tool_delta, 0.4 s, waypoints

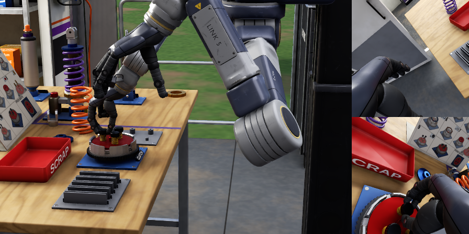R -212 516 1595, 0 100 0, -91 0 42, 17, tips 13 31 123, 23 63 125, 6 61 124, -10 40 64, -21 39 57. L -86 275 1088, 0 100 0, 99 0 -15, 96, tips 15 12 123, 21 -106 124, 4 -106 125, -13 -107 122, -28 -104 102. Base. Camera 603, 0 29 96, 100 1 0

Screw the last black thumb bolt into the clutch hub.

R502502499499499603485t505520494i499490497m500492497r500500495l500500496 L499500500 B500500500
